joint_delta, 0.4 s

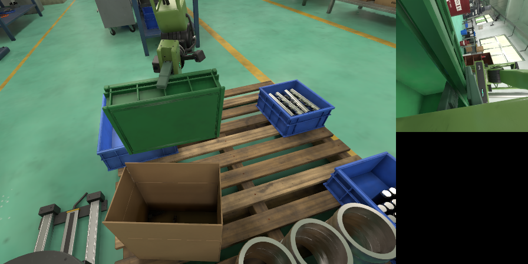R joints -16 62 106 -27 92 82, 631 47 728, -73 -67 -15, -8 -14 99, 15. Torso joints 542. Camera 449 -315 977, 44 57 -70, 76 -65 -5

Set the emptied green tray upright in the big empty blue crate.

R498481431591435426485
